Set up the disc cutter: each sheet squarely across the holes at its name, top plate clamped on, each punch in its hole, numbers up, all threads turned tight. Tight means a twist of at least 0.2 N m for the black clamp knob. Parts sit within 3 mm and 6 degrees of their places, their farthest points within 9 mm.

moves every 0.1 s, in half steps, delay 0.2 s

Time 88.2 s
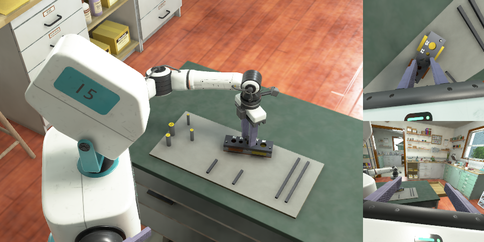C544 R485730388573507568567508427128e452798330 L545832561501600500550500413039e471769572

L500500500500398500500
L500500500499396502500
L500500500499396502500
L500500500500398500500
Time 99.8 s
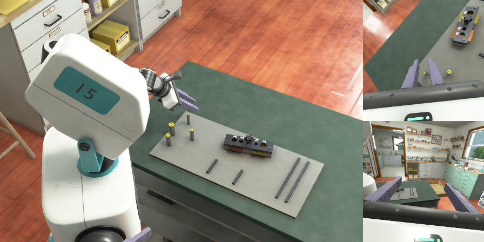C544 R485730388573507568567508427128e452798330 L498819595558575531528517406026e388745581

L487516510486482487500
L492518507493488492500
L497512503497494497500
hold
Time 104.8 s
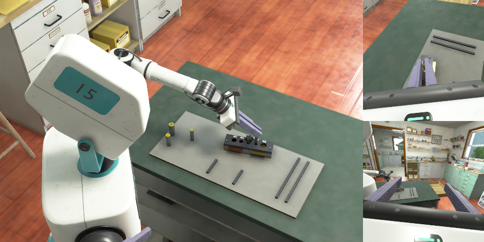C544 R485730388573507568567508427128e452798330 L554822559569572497496500400009e438761588

L500502500
L500504500
L500506500
L500510500
L498512499
L498510499
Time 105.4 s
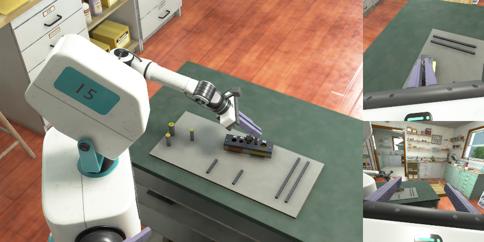C544 R485730388573507568567508427128e452798330 L554823559569572497496500400009e438761588

L498510499
L500512500
L500510500
L500510500
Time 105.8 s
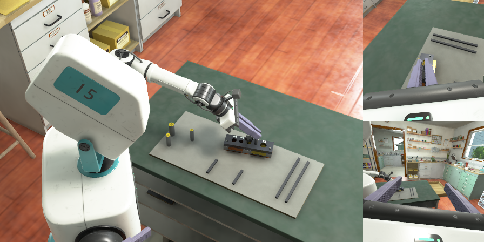C544 R485730388573507568567508427128e452798330 L554825559569572497497500400009e438762588

L500510500
L500510500
hold
hold
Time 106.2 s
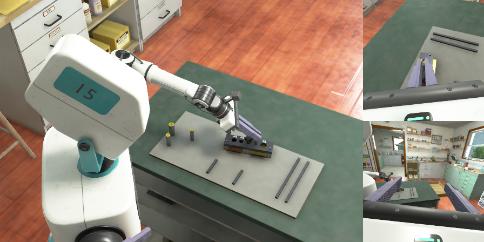C544 R485730388573507568567508427128e452798330 L554827559570572497496500400009e439763588

L500508500
L500504500501500503510
hold
L500504500500500500500
hold
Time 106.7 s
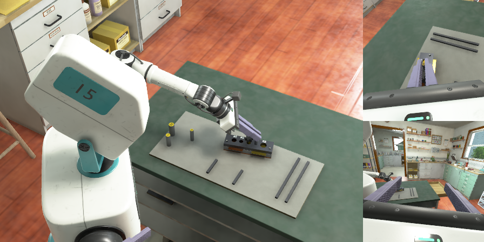C544 R485730388573507568567508427128e452798330 L554827559569572498496500400009e439763588

hold
L499498502
hold
hold
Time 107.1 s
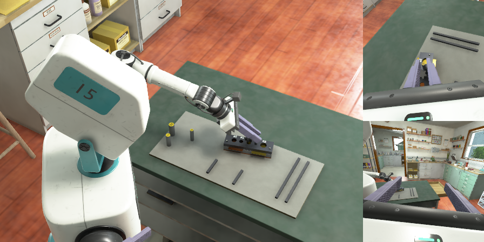C544 R485730388573507568567508427128e452798330 L554827559569572498496500400019e439763588

hold
hold
L491492500500500500518
L479482502
L456472506
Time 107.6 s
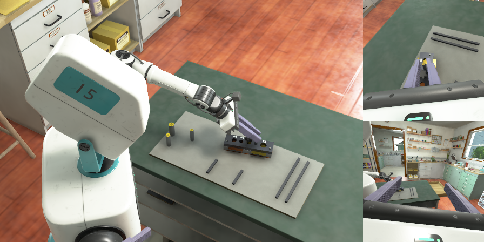C544 R485730388573507568567508427128e452798330 L553826559569572498496500400019e438762588

L433468514
L415474523
L406484528
L401496530
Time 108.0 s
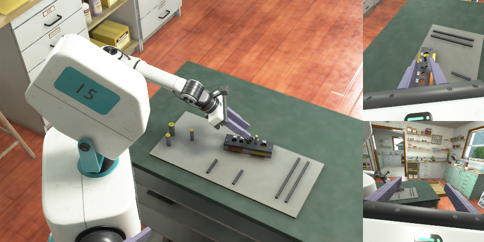C544 R485730388573507568567508427128e452798330 L542821561569572498497500400037e429759589

L401502535
L400506536e395468475
L403506535
L403508535
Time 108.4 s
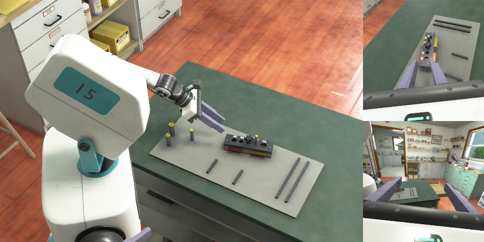C544 R485730388573507568567508427128e452798330 L517820570569572498497500400037e400750586

L400510536
L402508537
L404508538e426470445
L412512535
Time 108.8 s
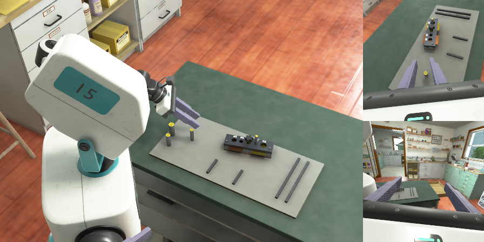C544 R485730388573507568567508427128e452798330 L496821577570572498497500400037e381740576

L424516527
L451520515
L477522507
L492516503
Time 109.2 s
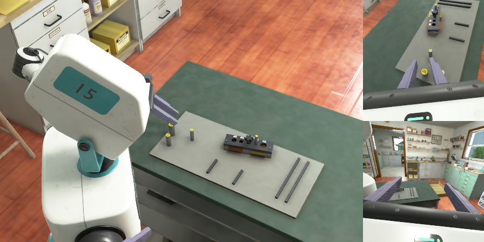C544 R485730388573507568567508427128e452798330 L480824583570572498497500400037e370741567

hold
L501500498500500500500
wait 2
L500508500
L500516500
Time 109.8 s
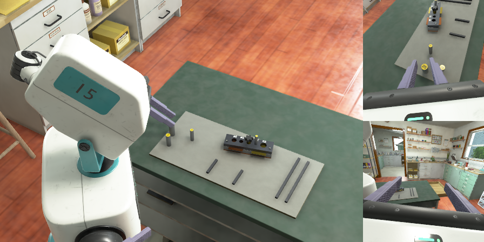C544 R485730388573507568567508427128e452798330 L479827584569572498497500400037e368743565

L500528500
L500538500
L500534500
L498522499
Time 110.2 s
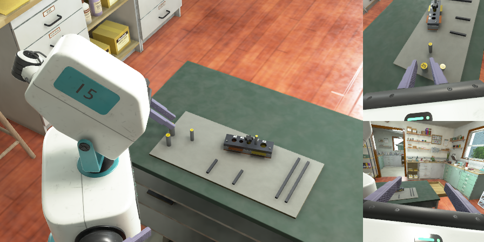C544 R485730388573507568567508427128e452798330 L479831584570572497496500400037e370745567

L498510499
hold
hold
L500500500500500500479
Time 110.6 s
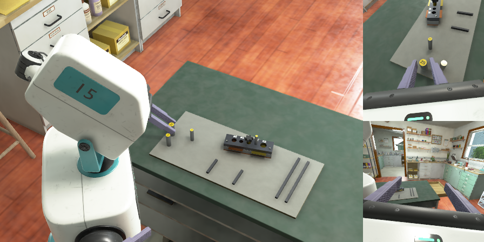C544 R485730388573507568567508427128e452798330 L479835583570572498496500400037e371746568

hold
hold
hold
hold
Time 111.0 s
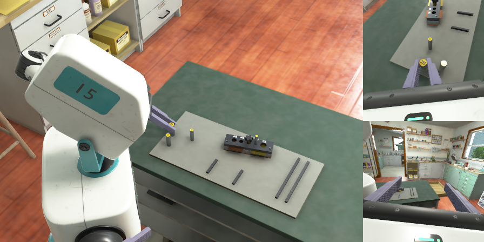C544 R485730388573507568567508427128e452798330 L479835583570572498497500400021e371746569

L500500500500500500494
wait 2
L500488500
L500472500
L505456498
L516444494500502500500e495488491
L541440486500504500500
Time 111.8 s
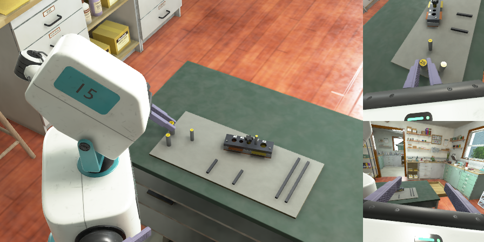C544 R485730388573507568567508427128e452798330 L479831584569572498497500400021e370743567

L567442477501506498500
L585450472501508498500
L593456469499508497500
L595458468498508499500e566520549
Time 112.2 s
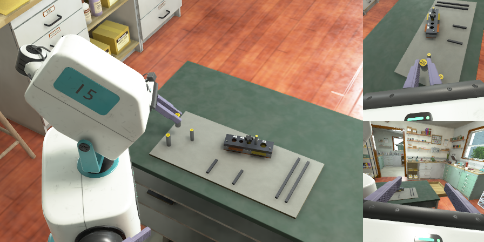C544 R485730388573507568567508427128e452798330 L487820581569572496494500400021e374740570

L595458468500508500500e571532547
L597458469501508498500e577534543
L595462468501508498500
L595464468501510498500
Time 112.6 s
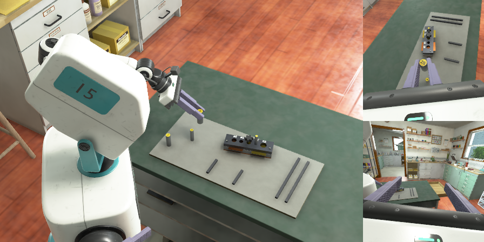C544 R485730388573507568567508427128e452798330 L508811574568572491487500401021e389743581

L595466468501510498500
L598472467499508497500
L600480468499508497500
L601496466501508498500
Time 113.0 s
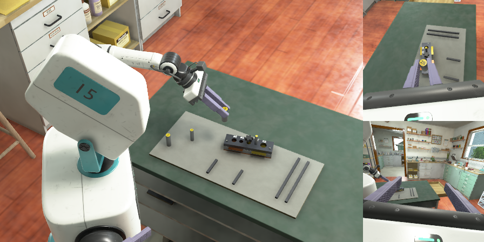C544 R485730388573507568567508427128e452798330 L532803566568572486479500402021e415754589

L595516468501508498500
L580546472501508498500e585528487
L562572479501506498500
L535584490
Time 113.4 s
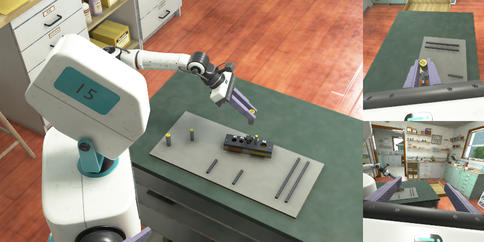C544 R485730388573507568567508427128e452798330 L553804559567572481473500404021e437762588

L512586497
L502564501500500500500
L497540501
L499516502
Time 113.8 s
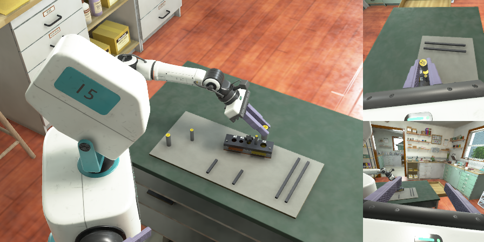C544 R485730388573507568567508427128e452798330 L560822557567572480471500404021e442767586

hold
hold
hold
hold
L498500499
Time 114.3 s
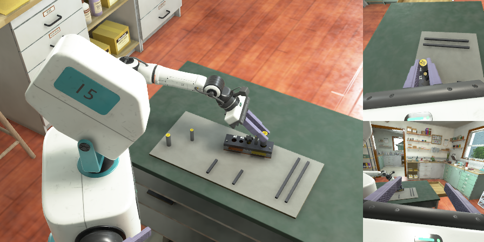C544 R485730388573507568567508427128e452798330 L560825557566572480471500404021e442768586

L498502499
L498506499
L500508500
L500508500
L500508500
L500510500
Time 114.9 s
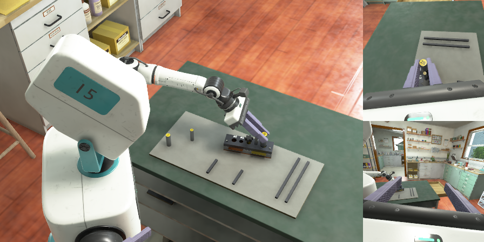C544 R485730388573507568567508427128e452798330 L560826557567572480471500404021e442769586

L500510500
L500510500
L498510499
L498508499
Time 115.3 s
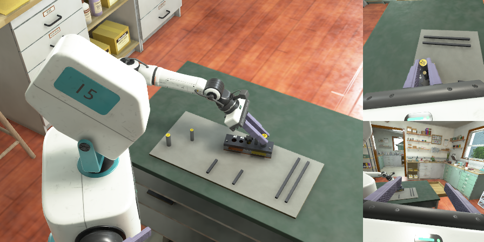C544 R485730388573507568567508427128e452798330 L560828557566572480471500404021e443769586

L500508500
L500508500
hold
hold
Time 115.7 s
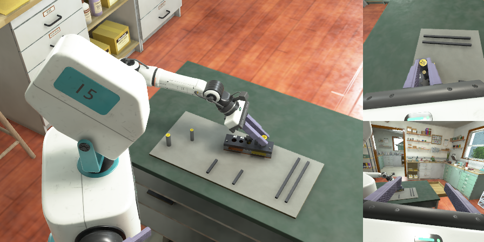C544 R485730388573507568567508427128e452798330 L560830556567572480471500404021e443770586

L499506502
L500504500500500500510
L500502500500500500509
hold
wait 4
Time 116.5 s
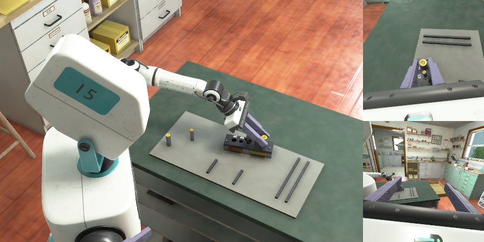C544 R485730388573507568567508427128e452798330 L560830556567572480471500404030e443770586

hold
L492492503
L480480506
L465462510
L449452516
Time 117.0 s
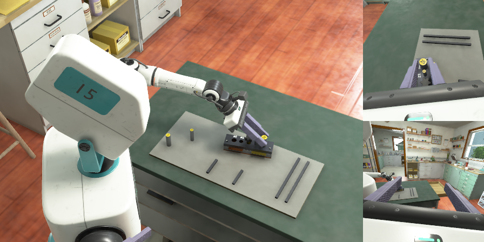C544 R485730388573507568567508427128e452798330 L558828557567572480471500404030e440769586

L428456523501496503500
L412470526500492504500
L404486529500490504500
L398496531502488505500
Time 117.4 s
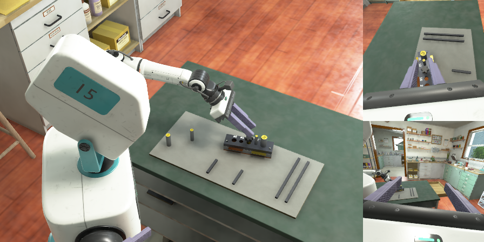C544 R485730388573507568567508427128e452798330 L543819562567573482474500403030e425760589

L397504530501486507500
L398508531499486506500
L398510531499486506500e415452475
L398512531500486509500
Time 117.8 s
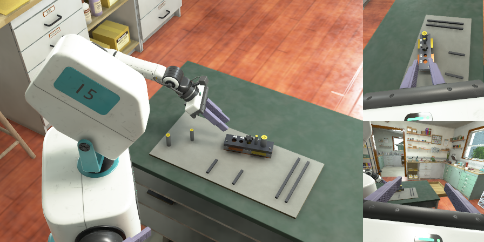C544 R485730388573507568567508427128e452798330 L523819568565575489483500401030e410752588

L406514528501486507500
L421520524499488506500
L450522515500492504500
L475522506
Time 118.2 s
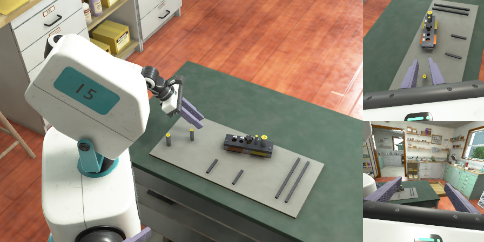C544 R485730388573507568567508427128e452798330 L500822575562578497495500400030e389739580

L490516502
hold
hold
hold
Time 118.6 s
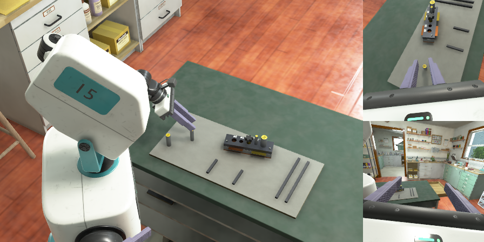C544 R485730388573507568567508427128e452798330 L497825576562579498496500400030e388738579

L502508501
L502518501
L501530498499500502500
L501536498
L501532498
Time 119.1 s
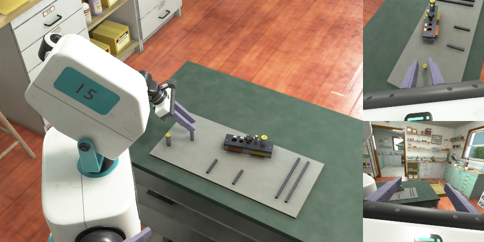C544 R485730388573507568567508427128e452798330 L497827576562579498496500400030e389738580

L500522500
L500510500
hold
hold
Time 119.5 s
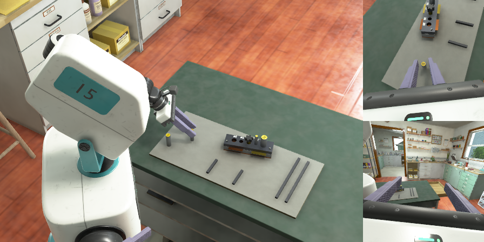C544 R485730388573507568567508427128e452798330 L497834575561579498496500400030e392741582

L500500500500500500479
hold
hold
hold
hold
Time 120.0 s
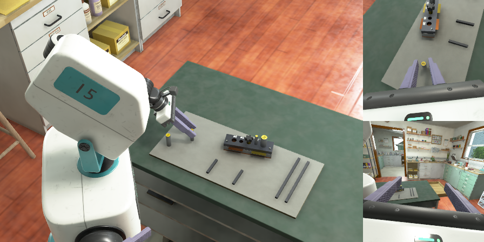C544 R485730388573507568567508427128e452798330 L497834575561579498496500400017e392741582

hold
L500500500500500500496
L500500500500500500504
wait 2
L500490500
L503476499
L518458495500502500500
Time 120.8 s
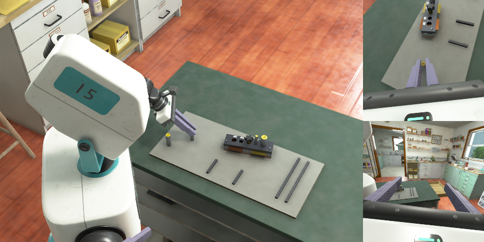C544 R485730388573507568567508427128e452798330 L497833575561579498496500400013e392740582

L535448490498506499500
L561454481498510499500
L580466477500514500500
L594478472500516500500
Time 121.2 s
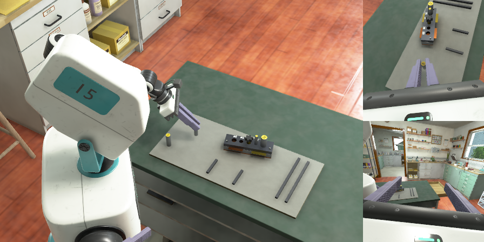C544 R485730388573507568567508427128e452798330 L502825574561579495493499400013e392740582

L596486473501516498500
L594492472501516498500
L591496473501514498500
L583502476501512498500
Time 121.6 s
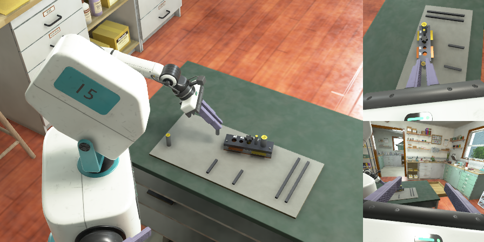C544 R485730388573507568567508427128e452798330 L525820567559579487479499402013e412753589

L571506479501512498500
L543512487
L518516495
L504512500
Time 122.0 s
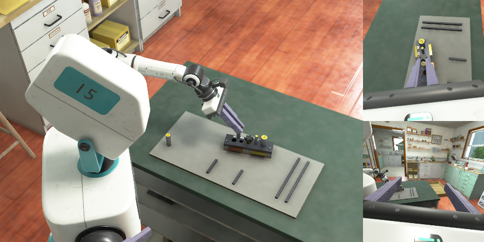C544 R485730388573507568567508427128e452798330 L540822563558579482471500404013e427762589

L500504500500502500500
hold
hold
hold
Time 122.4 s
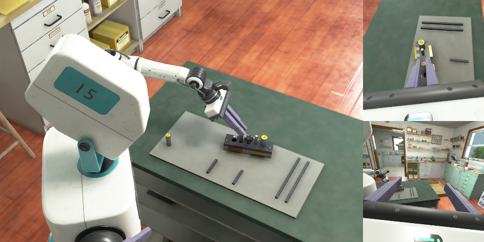C544 R485730388573507568567508427128e452798330 L541823562558579482471500404013e428762589

L500502500
L500504500
L500508500
L500508500
L500510500
L500510500
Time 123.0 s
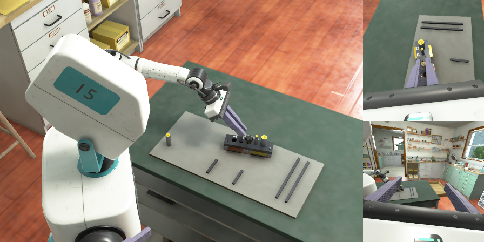C544 R485730388573507568567508427128e452798330 L541824562558579482471500404013e428762589

L500510500
L500510500
L500510500
L500510500
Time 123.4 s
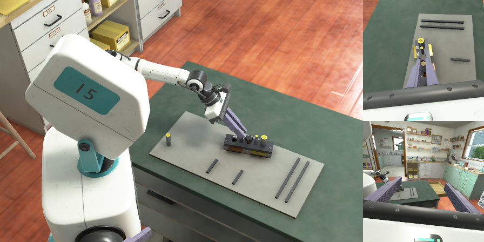C544 R485730388573507568567508427128e452798330 L541827562558579482471500404013e428763589

L500510500
L500508500
L498510499
hold
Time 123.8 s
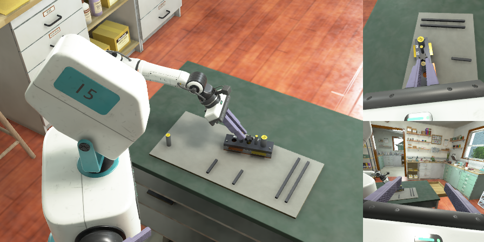C544 R485730388573507568567508427128e452798330 L541828562559579482471500404013e428763589

hold
L500506500
L500504500499500502510
hold
hold
